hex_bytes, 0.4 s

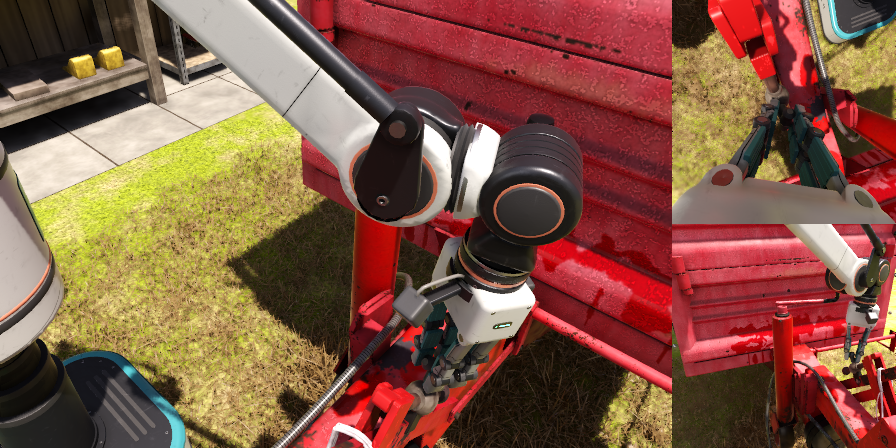R 124 466 336, -11 99 7, -27 -10 96, 22. Camera 1329, 1 63 78, 100 -2 0

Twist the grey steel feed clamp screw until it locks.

81D81080098E64EAD4FFF
